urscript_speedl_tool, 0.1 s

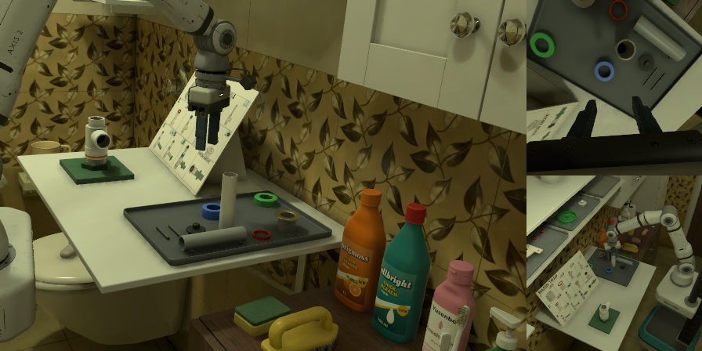R -90 342 1229, -1 100 0, -34 0 -94, 50. Base. Camera 525, 3 31 95, 100 -9 0

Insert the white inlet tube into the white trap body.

speedl(in_tool([0.194, 0.082, 0.017, 0.00, -0.01, -0.55]), a=5)
rq_move(139)
set_base([0.000, 0.000, 0.00])
